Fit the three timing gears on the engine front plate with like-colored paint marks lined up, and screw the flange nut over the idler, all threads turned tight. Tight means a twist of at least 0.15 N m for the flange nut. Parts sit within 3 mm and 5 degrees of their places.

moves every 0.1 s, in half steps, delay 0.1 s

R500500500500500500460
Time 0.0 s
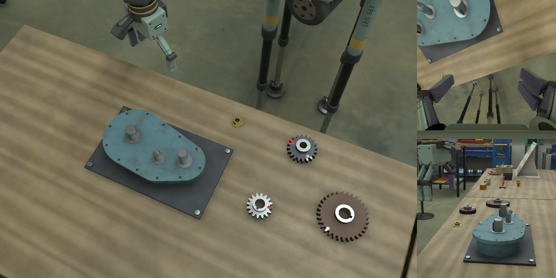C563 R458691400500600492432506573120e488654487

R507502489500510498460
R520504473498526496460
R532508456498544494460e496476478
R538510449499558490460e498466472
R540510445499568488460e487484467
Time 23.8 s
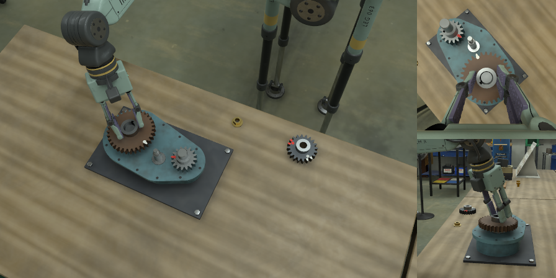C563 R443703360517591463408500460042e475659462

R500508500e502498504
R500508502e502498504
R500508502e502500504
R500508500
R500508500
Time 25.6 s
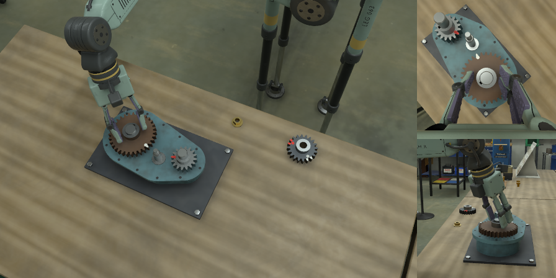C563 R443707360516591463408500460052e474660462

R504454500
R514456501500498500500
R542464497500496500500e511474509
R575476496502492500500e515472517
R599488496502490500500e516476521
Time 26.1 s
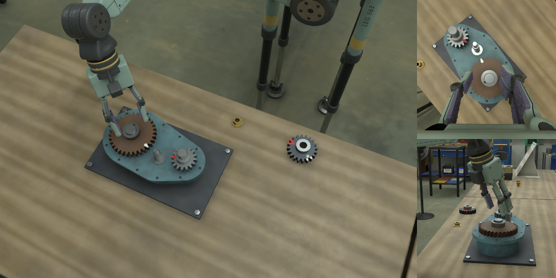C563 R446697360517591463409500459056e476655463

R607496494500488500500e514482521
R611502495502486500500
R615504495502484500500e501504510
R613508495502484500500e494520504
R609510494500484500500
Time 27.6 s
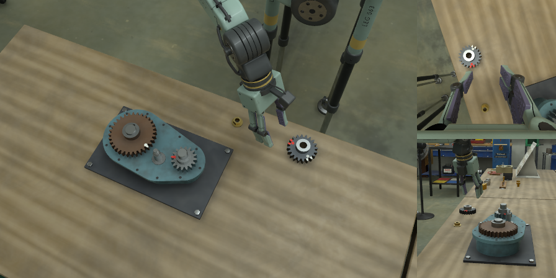C563 R530705356527593474432500427056e477648454

R575546496500490498500e496490446
R552546498498492498500
R528540498498496498500
R512530499
R502516500
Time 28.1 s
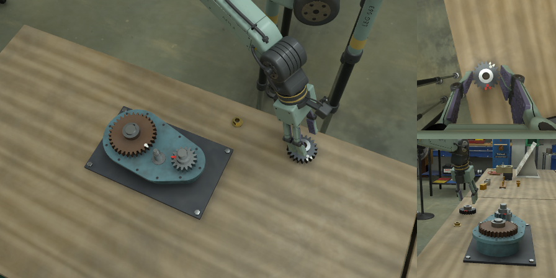C563 R548717355529593476438500422056e476645441

hold
hold
hold
hold
R498512500
R498524500
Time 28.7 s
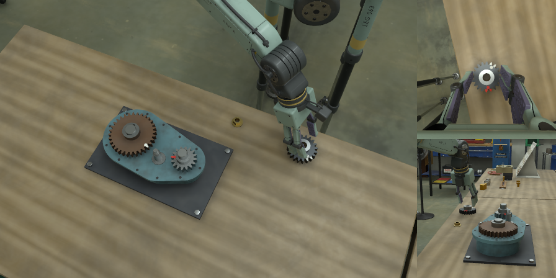C563 R548719355530592476438500422056e476646441

R500524500
R500514500
hold
hold
R500500498500500500468
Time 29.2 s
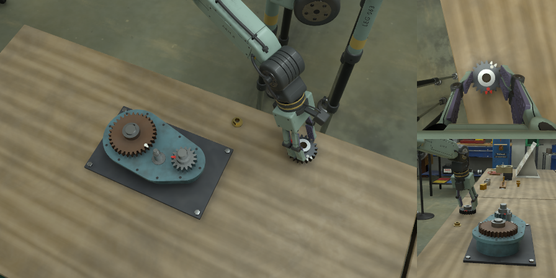C563 R548723355530592476438500422056e476647440

hold
hold
hold
hold
hold
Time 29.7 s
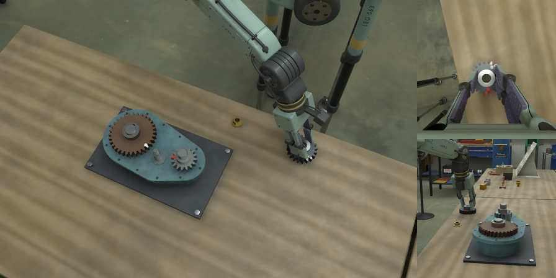C563 R548723355530592476438500422034e476647439

hold
hold
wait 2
R496480500500496500500
R490460499500486500500
R468446496500466500500
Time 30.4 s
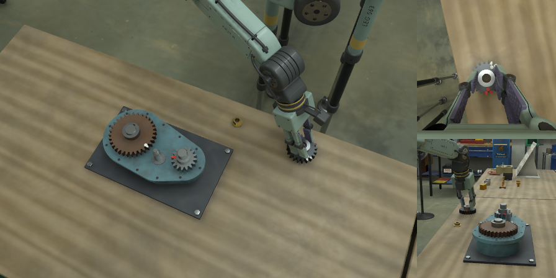C563 R548722355530593477439500421034e476647440

R446444494500444500500e480552502
R434450493500432500500e481554488
R436460493500428500500e484548473
R440466493500430500500e487542463
R440468493500428500500e492532453
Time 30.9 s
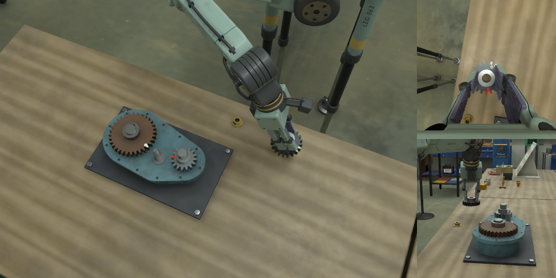C563 R535710354537593492480500402034e471658439

R440472493500428500500e496522450
R442474493500428500500e500516446
R444474494500428500500e504506446
R446474496500428500500e512478453
R444476496500426502500e519452459
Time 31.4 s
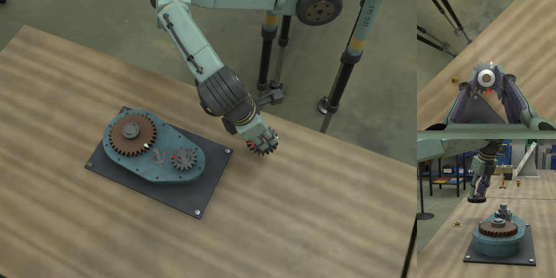C563 R520703352535592516541500409034e471664427

R444476494500426502500e521452460
R444476494500426502500e521458464
R446478494500428500500e519466467
R444478494500426500500e520462473
R444478494500428502500e520462479
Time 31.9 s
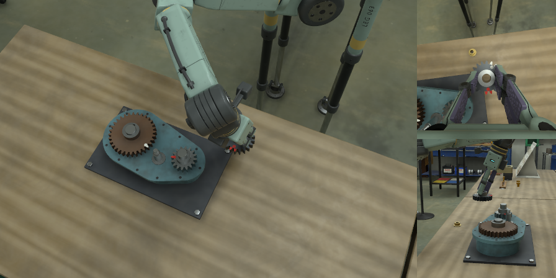C563 R506698351519592533587500451034e475654418

R444478494500428502500e521458486
R444478494500426502500e521458492
R442480493500428502500e518464497
R442480491500428502500e512474503
R439482491500428500500e505486508
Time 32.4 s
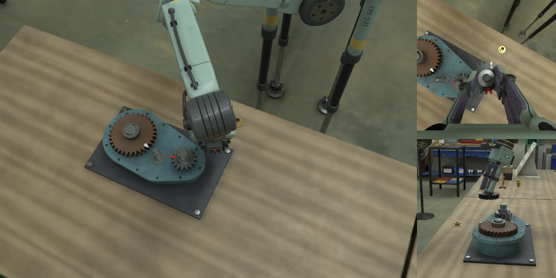C563 R492693349495593538599500513034e480645415

R439482491500428500500e499494512
R437482491500430500500e494500520
R435482489500430502500e492502523
R429486488500430502500e490506529
R425492488500430502500e487510535
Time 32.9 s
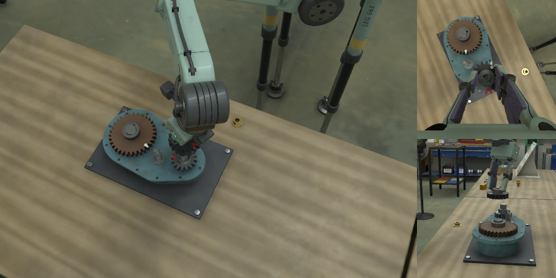C563 R476690347474593527572500569034e479644419

R429504490500436500500e485518537
R437516491500442502500e485520535
R460524493500462502500e488520525
R486524497500482502500e493514513
R500514500500494500500e496508506
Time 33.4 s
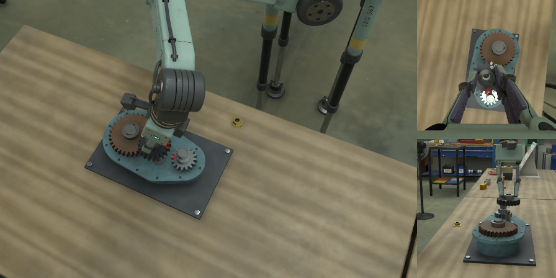C563 R460692344463592511529500596034e476649427

Re498504504
R500496500
hold
hold
hold
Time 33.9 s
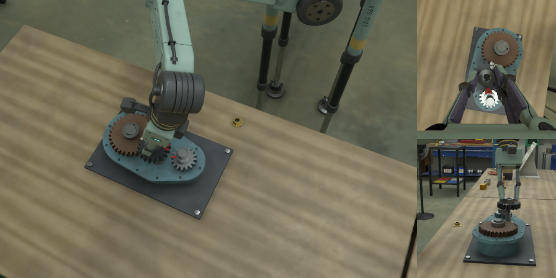C563 R459694344463592510527500596034e475650427

hold
R500500500498500500500
R500504500
R500508500
R500508500
R502508500
R502506500
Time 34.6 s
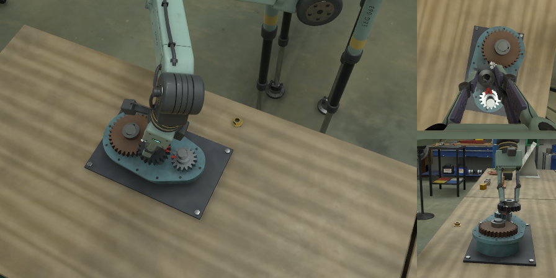C563 R459696344463592510527501596034e474651428

R500506500
R500508500
R502508500
R502508500
R500508500e500500502
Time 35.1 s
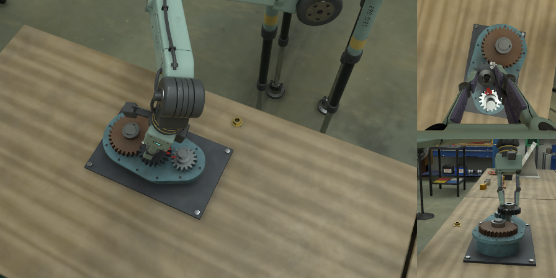C563 R459699344463592510527501596034e474653428

R500508500e500500502
R500510498e500502502
R500512498498500500500e498504502
R500508498
R500508498
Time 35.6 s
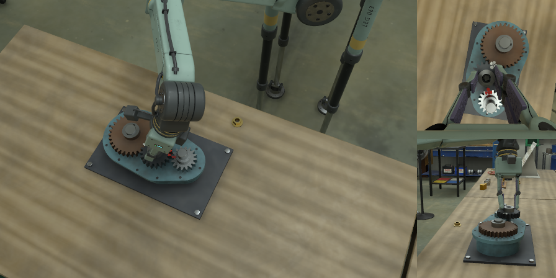C563 R459702344464593510527500596034e474653428

R500508498
R500508498
R500506498
R500508498
R500508498
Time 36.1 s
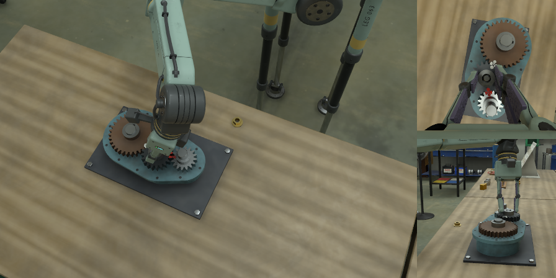C563 R459705344464593510527501596034e473655428

R500510498
R498508498
R498508498
R500504498
hold
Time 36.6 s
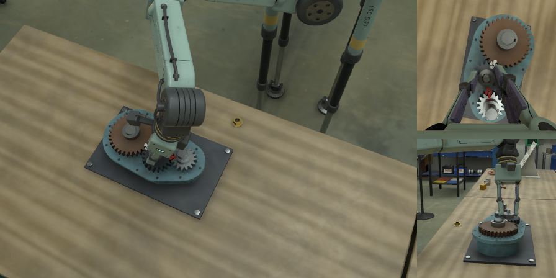C563 R459707344464593510527500596034e472656428

hold
R498502498500500500511
R498500498
hold
hold
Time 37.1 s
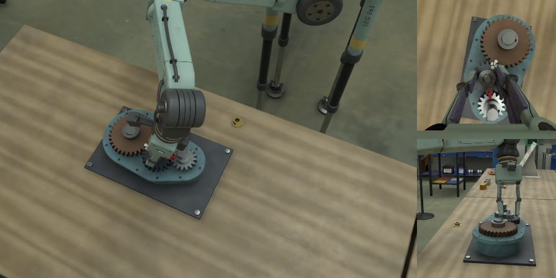C563 R459707344463593510527500596044e473656428

hold
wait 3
R500484500500500500494
R500468500
R502456502e510474501
R508454505
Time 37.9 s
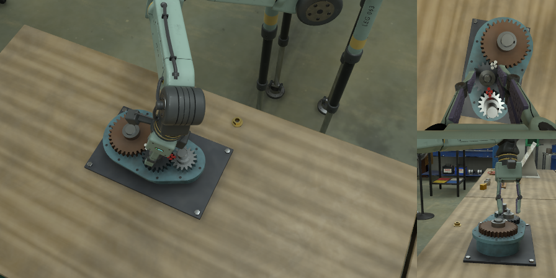C563 R459704344463593510527501596042e473655428

R527458520502496500500
R553466536504490498500
R572480552504486498500e505482541
R584494559506484498500e505484544
R590508561508482497500e503490540
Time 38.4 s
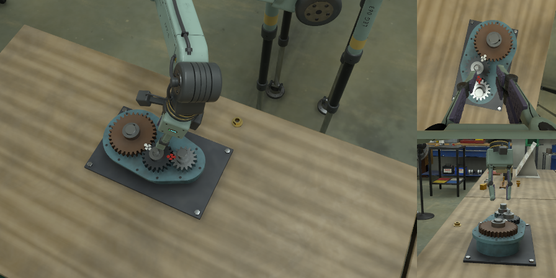C563 R469695350463593509521499598040e475649433

R590518561508482495500e499500534
R586528561507480490500e495514536
R586536559505480482500e491526537
R584548557501480468500e486548551
R578558550495480456500e493546570
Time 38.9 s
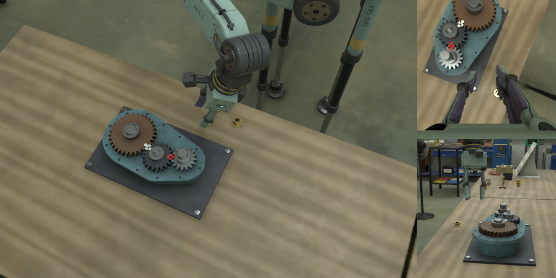C563 R491700366467594507504494600040e474650443

R567570543493480455500e492558572
R553576534495484461500e489572557
R538576523496486472500e489574539
R521564512497490486500e494552520
R510548505498494494500
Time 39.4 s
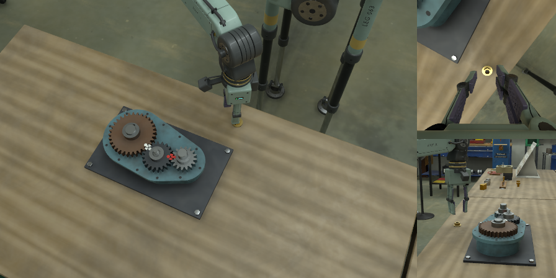C563 R506717376497600500487499599040e472665458

R504534502
R500516500
hold
hold
hold
hold
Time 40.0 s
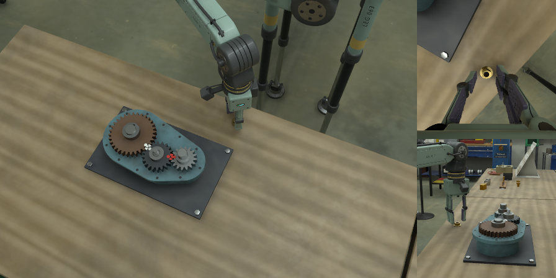C563 R507725376500600500484500599040e471671459

R502510500500502500500
R504518500
R504518500500502500500
R500512500
hold
hold
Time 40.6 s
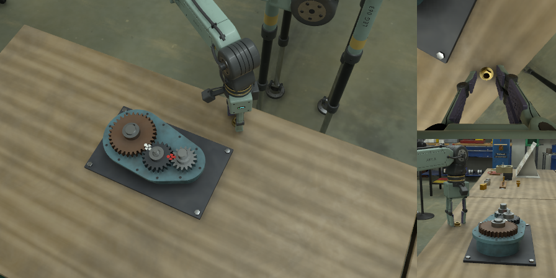C563 R508728376500600500485500599040e471672459

hold
R500500500500500500473
hold
hold
hold
hold
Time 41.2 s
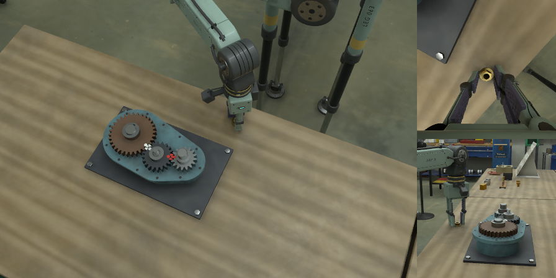C563 R508728376500600500485500599027e471672459

hold
hold
R500500500500500500492
hold
hold
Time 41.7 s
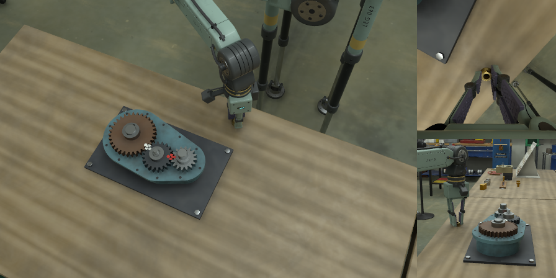C563 R508728376500600500485500599019e471672459

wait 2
R498480498
R492458493500496500500
R471440480500484500500e501474488
R449436466502472498500e498478478
R429436454502462500500e497482468
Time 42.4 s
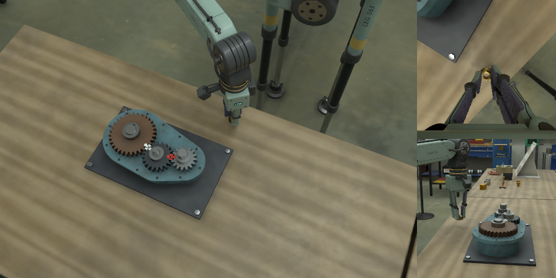C563 R504719374500600500478500598019e471670458

R424442448500456500500e501468466
R416442443500452502500e503456464
R414448443500450502500e501466458
R412454443498448502500e502472454
R410456441498448500500e506464452
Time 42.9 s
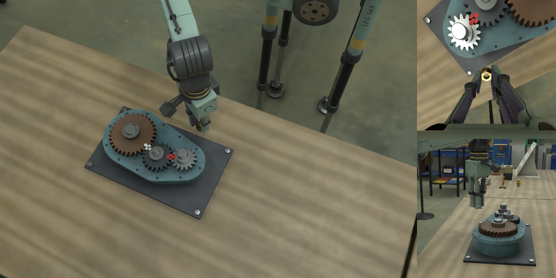C563 R484704360501600501441500581019e471662449

R412460443500454502500e504472444
R414466443500458502500e501492436
R422482448498466502500e500500444
R439500459498476502500
R462514477500486504500
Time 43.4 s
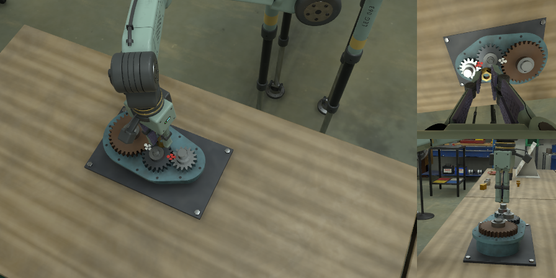C563 R463696346502600501416501555019e472658434

R485522491500494502500
R496518498500498502500
R500508500
hold
hold
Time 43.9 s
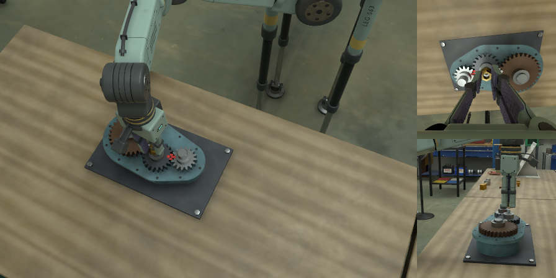C563 R460699344500600501414500551019e471660431

hold
R500502500
R500504500498500500500
R500508500
R500510500
R502512500
R500512500
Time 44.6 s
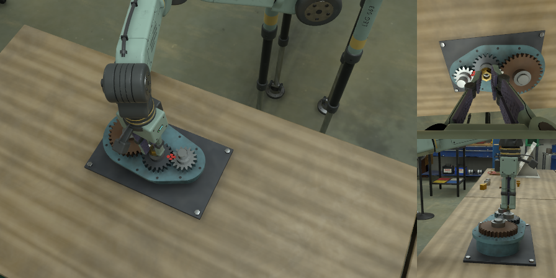C563 R460701344500600500414500551019e471661431

R500510500
R500510500
R500508500
hold
hold
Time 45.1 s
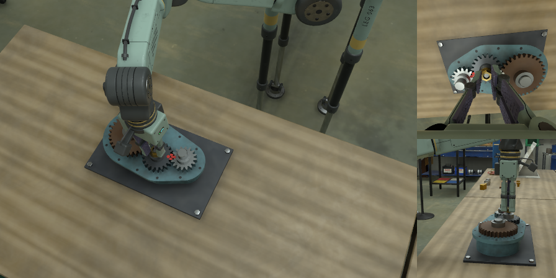C563 R460703344500600500414500551019e470662432

R500500500
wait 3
R500502500500550500500
R500504500500598500500e504486504
R500504500500626500500
R500504500500624500500e506476504
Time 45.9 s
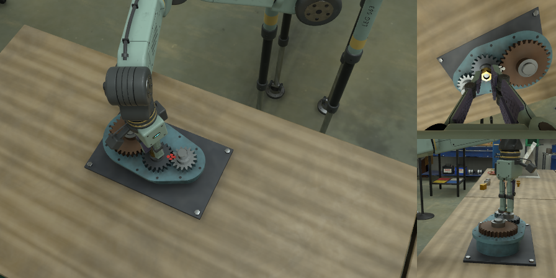C563 R460703344500600500443500583019e471661432

R500504500500624500500
R500504500500624500500e508474505
R500504500500626500500
R500504500500628500500e510472505
R500502500500626500500
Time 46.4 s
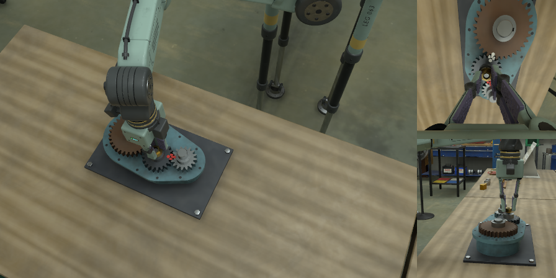C563 R460703344500600500548500588019e472655433

R500502500500628500500
R500502500500628500500
R500502502500624500500
R502502502500624500500e498506502
R502502502500628500500
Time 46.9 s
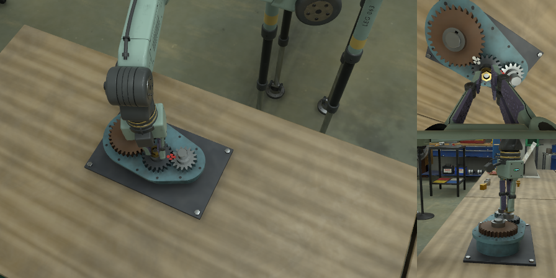C563 R460703344500600500600500496019e474650433

R502502500500628498500
R502502500500626498500e498506500
R502502500500624500500
R502502500500626500500e498506502
R502502500500626500500
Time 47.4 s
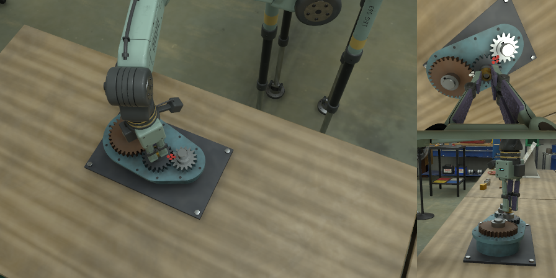C563 R460703344500600500540500409019e474651433

R502502500498626500500
R502502500498624500500e498506502
R502502500500626498500
R502502500500626498500
R502500500500618500500
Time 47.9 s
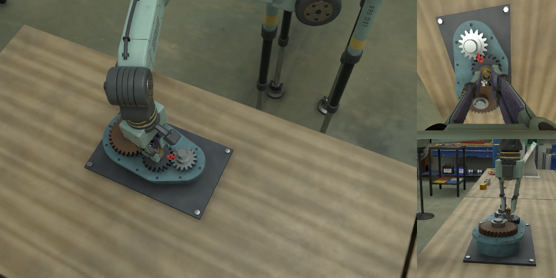C563 R459703344500600500437500423019e474652433

R502500500500580500500e508480501
hold
hold
hold
R502500498500500500510
R502500498500500500508
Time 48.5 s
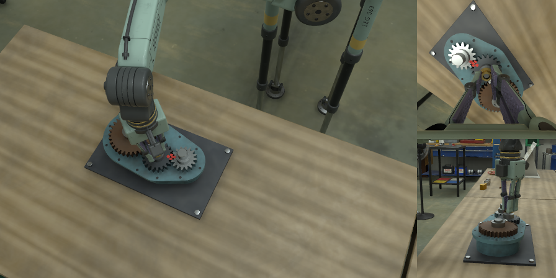C563 R460703344500600500409500459019e475648433

hold
R500500500
R500500500500472500500
R500498500500426500500
R500498500500392500500e490524499
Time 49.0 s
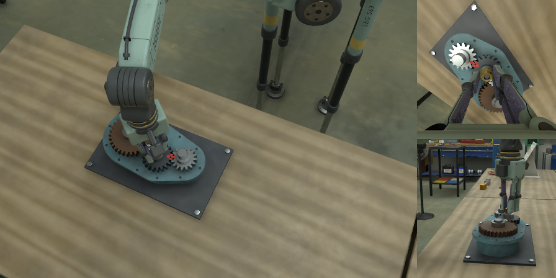C563 R460703344500600500411500454027e475649433

R500498500500380500500
R500498502500376500500e492522497
R500500500500376500500
R500500500500374500500e492524497
R500500500502378500500
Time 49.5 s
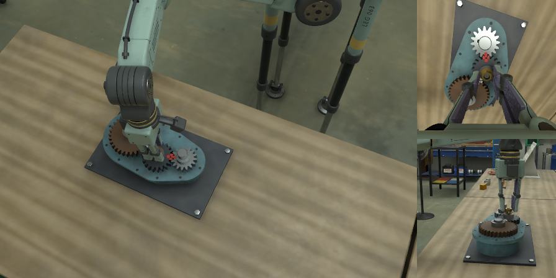C563 R460703344500600499494499400027e472656433

R500500502500378502500e494518498
R500502502500376500500
R498500502500376500500e496516500
R500500500500376500500
R500500500500376502500e498508500
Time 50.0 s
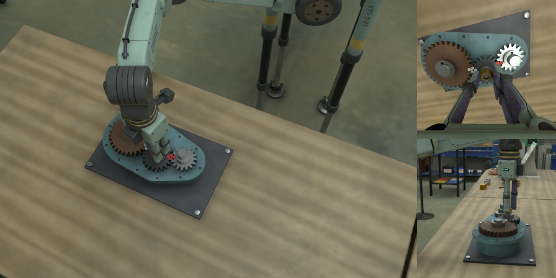C563 R460703345500600500586499448027e471661432

R500500500500376502500e502492500
R498500500502376502500e502492498
R498500500500376500500e498504496
R500500498500374500500e498508498
R500500500500374500500e502492502
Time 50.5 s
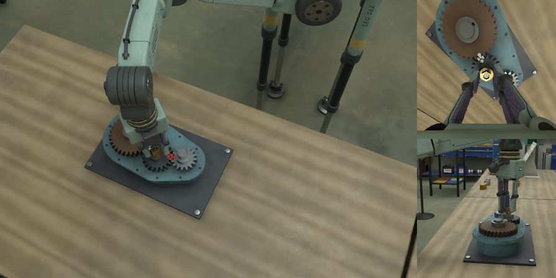C563 R460703344500600500586500551027e470662432

R500500500500376500500e502494500
R500500500500378500500
R500500498500378500500e498508496
R500500498500376500500e502490500
R500500500500374502500e502488500
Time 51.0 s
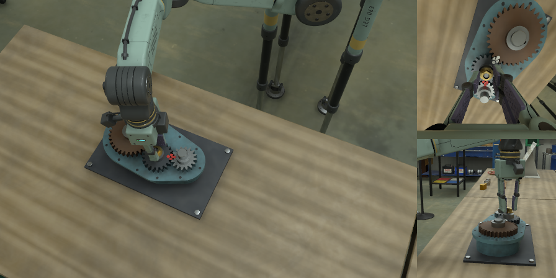C563 R460703344500600500494500600027e470663432

R500500500500378502500
R500500498500402500500e498512498
R500500500500450500500
R500500500500484500486
hold
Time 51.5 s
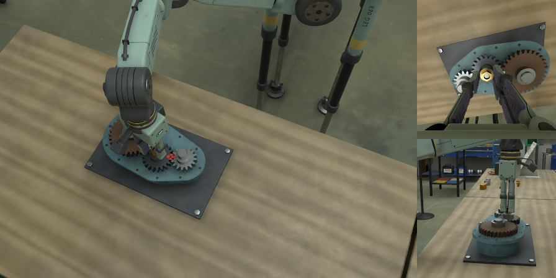C563 R460703344500600500419500559027e470663432

hold
hold
hold
hold
R500500500500526500492
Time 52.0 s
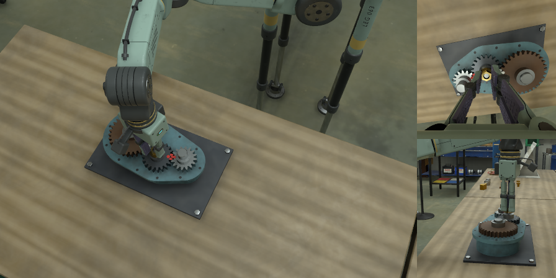C563 R459703344500600500419500558019e470663432

R500500500500574500500e502490502
R500502500500610500500e504482504
R500502500500624500500
R500502500500624500500e506480504
R500502502500626500500
